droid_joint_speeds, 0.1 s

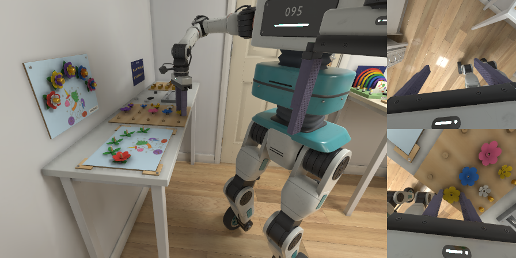R joints 75 91 -100 131 -107 71 -131, 285 -373 29, 0 0 -100, -11 -99 0, 48. L joints -34 128 38 119 116 -73 48, 385 275 217, 0 0 -100, 0 -100 0, 128. Torso joints 372. Base. Camera 686 353 352, -49 -75 -45, -84 54 2

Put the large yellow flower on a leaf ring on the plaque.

[0.00, 0.00, 0.00, 0.00, 0.00, 0.00, 0.00, 0.66, 0.00, 0.00, 0.00, 0.00, 0.00, 0.00, 0.00, 0.00, 0.000, 0.000, 0.000, 0.00]
